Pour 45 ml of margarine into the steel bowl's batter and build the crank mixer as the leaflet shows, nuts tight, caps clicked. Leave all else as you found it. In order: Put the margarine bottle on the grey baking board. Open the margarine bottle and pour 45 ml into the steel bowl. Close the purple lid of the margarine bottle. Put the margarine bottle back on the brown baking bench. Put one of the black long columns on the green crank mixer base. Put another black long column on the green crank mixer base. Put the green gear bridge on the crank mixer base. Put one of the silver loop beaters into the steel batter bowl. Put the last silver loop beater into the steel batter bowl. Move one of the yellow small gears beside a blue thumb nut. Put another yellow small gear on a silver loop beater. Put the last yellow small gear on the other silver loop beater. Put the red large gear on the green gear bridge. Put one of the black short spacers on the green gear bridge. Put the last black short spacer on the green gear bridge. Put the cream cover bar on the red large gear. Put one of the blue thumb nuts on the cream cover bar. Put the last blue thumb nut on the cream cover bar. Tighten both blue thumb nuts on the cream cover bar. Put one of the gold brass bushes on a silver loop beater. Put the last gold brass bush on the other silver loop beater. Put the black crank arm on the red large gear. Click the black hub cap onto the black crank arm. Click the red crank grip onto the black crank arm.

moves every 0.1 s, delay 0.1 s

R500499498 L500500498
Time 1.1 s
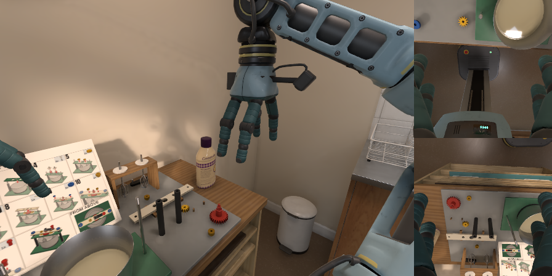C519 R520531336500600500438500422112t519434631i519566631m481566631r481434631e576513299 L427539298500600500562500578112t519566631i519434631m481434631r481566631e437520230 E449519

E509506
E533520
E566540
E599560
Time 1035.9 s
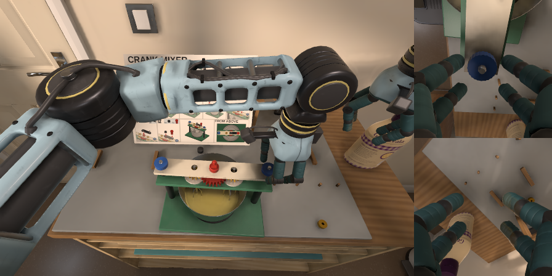C550 R581573320500600500424500565040t518472631i519528631m481528631r481472631e619542258 L534590306500600500497500600038t519527631i519473631m481473631r481527631e458541300 E500550

hold
hold
hold
hold
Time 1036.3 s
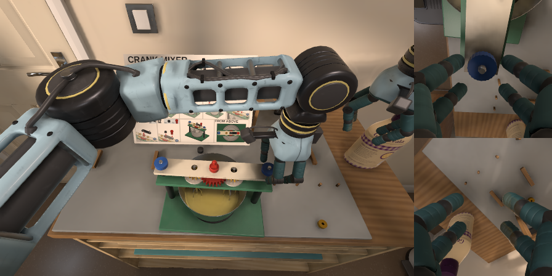C550 R581573320500600500424500565040t518472631i519528631m481528631r481472631e619542258 L534590306500600500497500600038t519527631i519473631m481473631r481527631e458541300 E500550

hold
hold
hold
hold
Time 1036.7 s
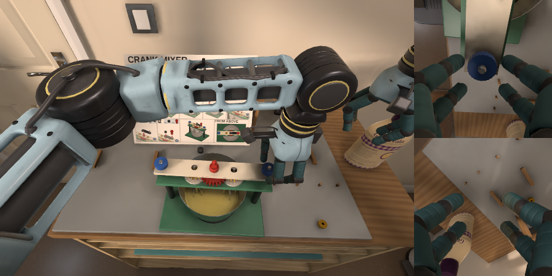C550 R581573320500600500424500565040t518472631i519528631m481528631r481472631e619542258 L534590306500600500497500600038t519527631i519473631m481473631r481527631e458541300 E500550

hold
hold
hold
hold
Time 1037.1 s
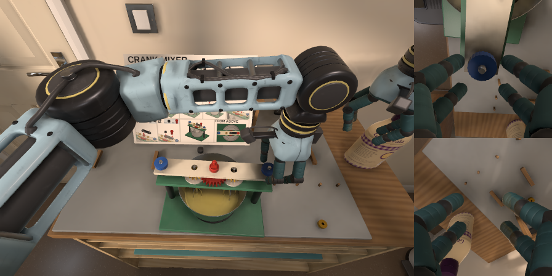C550 R581573320500600500424500565040t518472631i519528631m481528631r481472631e619542258 L534590306500600500497500600038t519527631i519473631m481473631r481527631e458541300 E500550

hold
hold
hold
hold
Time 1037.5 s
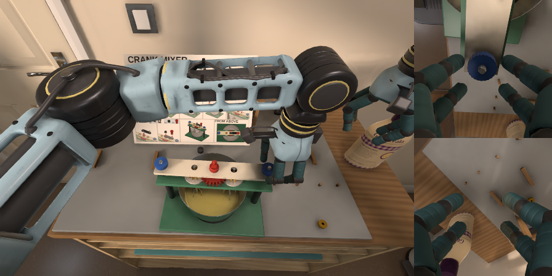C550 R581573320500600500424500565040t518472631i519528631m481528631r481472631e619542258 L534590306500600500497500600038t519527631i519473631m481473631r481527631e458541300 E500550

hold
hold
hold
hold
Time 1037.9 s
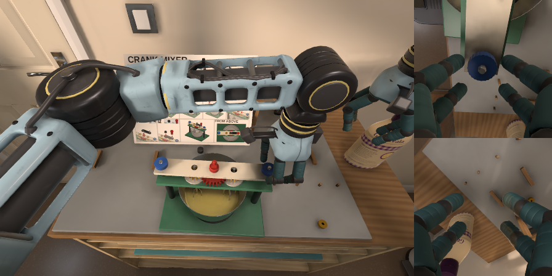C550 R581573320500600500424500565040t518472631i519528631m481528631r481472631e619542258 L534590306500600500497500600038t519527631i519473631m481473631r481527631e458541300 E500550

hold
hold
hold
hold
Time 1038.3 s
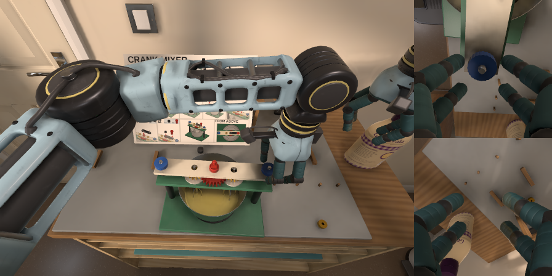C550 R581573320500600500424500565040t518472631i519528631m481528631r481472631e619542258 L534590306500600500497500600038t519527631i519473631m481473631r481527631e458541300 E500550

hold
hold
hold
hold
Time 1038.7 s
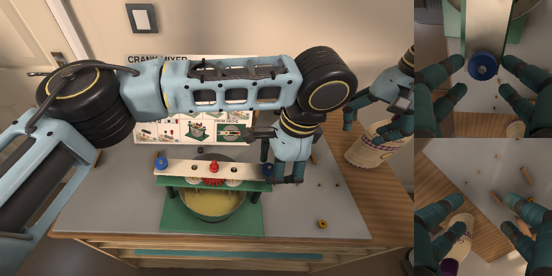C550 R581573320500600500424500565040t518472631i519528631m481528631r481472631e619542258 L534590306500600500497500600038t519527631i519473631m481473631r481527631e458541300 E500550

hold
hold
hold
hold
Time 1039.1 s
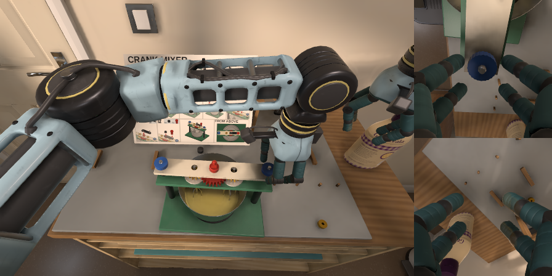C550 R581573320500600500424500565040t518472631i519528631m481528631r481472631e619542258 L534590306500600500497500600038t519527631i519473631m481473631r481527631e458541300 E500550

hold
hold
hold
hold
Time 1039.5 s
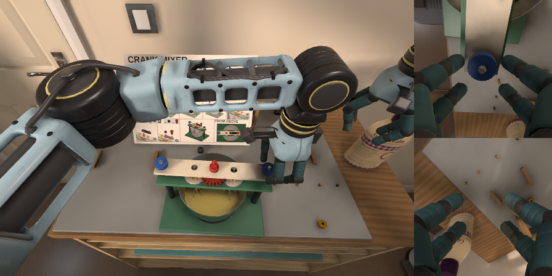C550 R581573320500600500424500565040t518472631i519528631m481528631r481472631e619542258 L534590306500600500497500600038t519527631i519473631m481473631r481527631e458541300 E500550

hold
hold
hold
hold
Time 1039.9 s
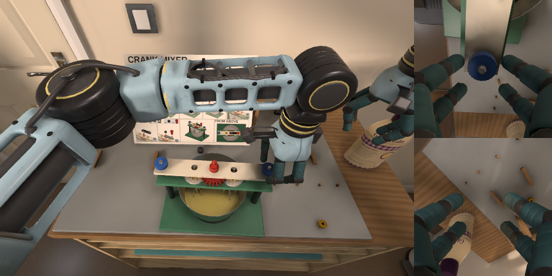C550 R581573320500600500424500565040t518472631i519528631m481528631r481472631e619542258 L534590306500600500497500600038t519527631i519473631m481473631r481527631e458541300 E500550

hold
hold
hold
hold
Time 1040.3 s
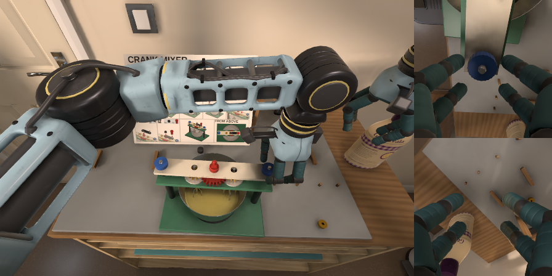C550 R581573320500600500424500565040t518472631i519528631m481528631r481472631e619542258 L534590306500600500497500600038t519527631i519473631m481473631r481527631e458541300 E500550

hold
hold
hold
hold
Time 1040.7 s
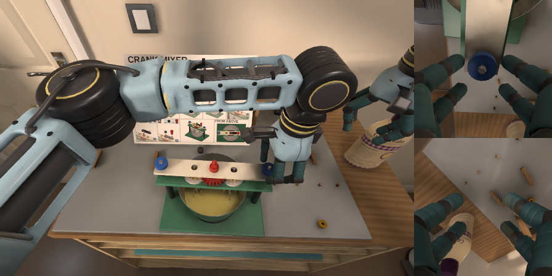C550 R581573320500600500424500565040t518472631i519528631m481528631r481472631e619542258 L534590306500600500497500600038t519527631i519473631m481473631r481527631e458541300 E500550

hold
hold
hold
hold
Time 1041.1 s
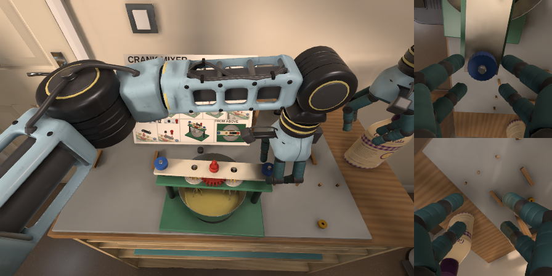C550 R581573320500600500424500565040t518472631i519528631m481528631r481472631e619542258 L534590306500600500497500600038t519527631i519473631m481473631r481527631e458541300 E500550

hold
hold
hold
hold
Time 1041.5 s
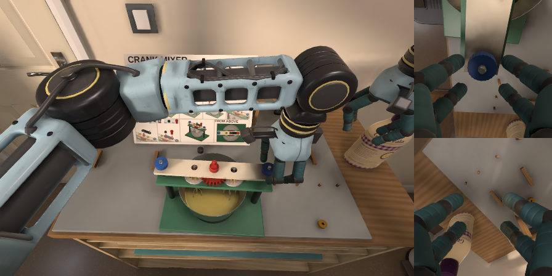C550 R581573320500600500424500565040t518472631i519528631m481528631r481472631e619542258 L534590306500600500497500600038t519527631i519473631m481473631r481527631e458541300 E500550

hold
hold
hold
hold
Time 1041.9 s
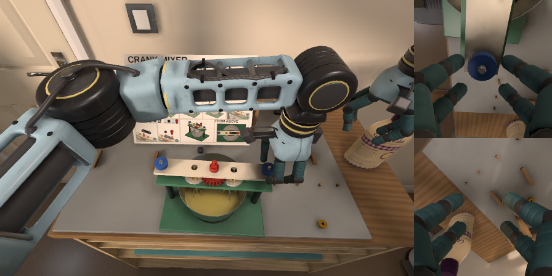C550 R581573320500600500424500565040t518472631i519528631m481528631r481472631e619542258 L534590306500600500497500600038t519527631i519473631m481473631r481527631e458541300 E500550

hold
hold
hold
hold
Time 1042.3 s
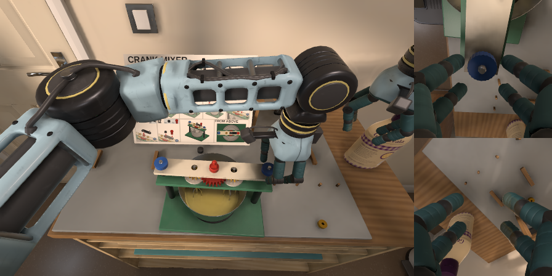C550 R581573320500600500424500565040t518472631i519528631m481528631r481472631e619542258 L534590306500600500497500600038t519527631i519473631m481473631r481527631e458541300 E500550

hold
hold
hold
hold
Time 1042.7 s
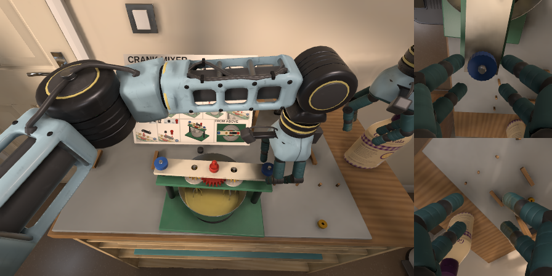C550 R581573320500600500424500565040t518472631i519528631m481528631r481472631e619542258 L534590306500600500497500600038t519527631i519473631m481473631r481527631e458541300 E500550

hold
hold
hold
hold
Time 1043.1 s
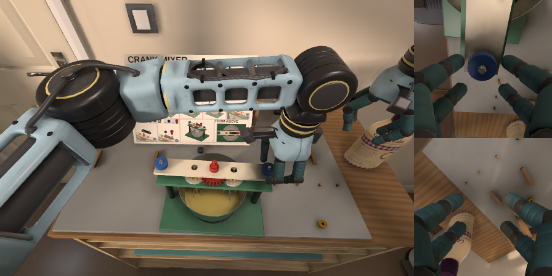C550 R581573320500600500424500565040t518472631i519528631m481528631r481472631e619542258 L534590306500600500497500600038t519527631i519473631m481473631r481527631e458541300 E500550

hold
hold
hold
hold
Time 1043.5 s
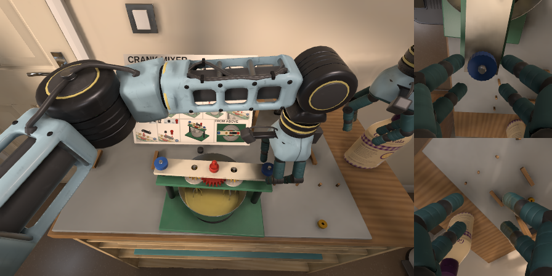C550 R581573320500600500424500565040t518472631i519528631m481528631r481472631e619542258 L534590306500600500497500600038t519527631i519473631m481473631r481527631e458541300 E500550

hold
hold
hold
hold
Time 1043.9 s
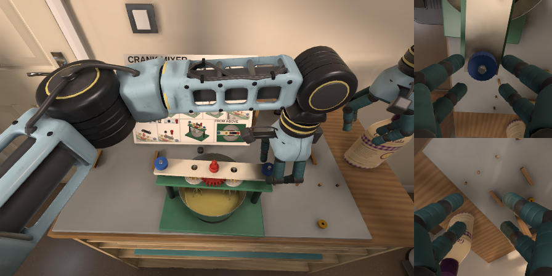C550 R581573320500600500424500565040t518472631i519528631m481528631r481472631e619542258 L534590306500600500497500600038t519527631i519473631m481473631r481527631e458541300 E500550

hold
hold
hold
hold
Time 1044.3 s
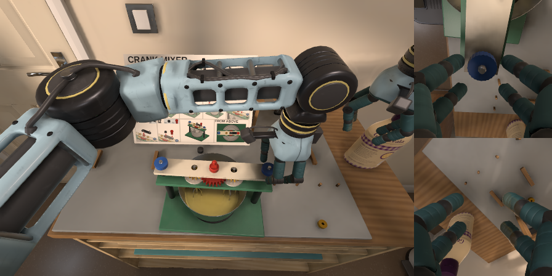C550 R581573320500600500424500565040t518472631i519528631m481528631r481472631e619542258 L534590306500600500497500600038t519527631i519473631m481473631r481527631e458541300 E500550

hold
hold
hold
hold
